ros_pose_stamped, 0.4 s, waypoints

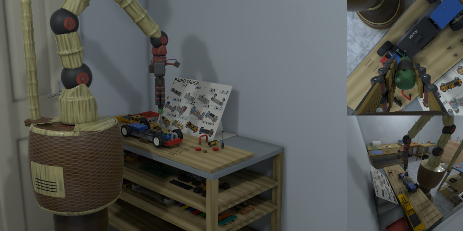R 389 -191 233, -1 0 -100, 88 47 -1, 31. Camera -1469 -1260 697, 85 46 -25, 47 -88 -1
pose: {position: {x: 0.3887, y: -0.1911, z: 0.2334}, orientation: {x: -0.516, y: -0.857, z: 0.003, w: 0.003}}
gripper: {position: 0.0308}

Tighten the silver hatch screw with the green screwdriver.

pose: {position: {x: 0.3884, y: -0.1913, z: 0.2272}, orientation: {x: -0.415, y: -0.910, z: 0.000, w: 0.000}}
gripper: {position: 0.0005}
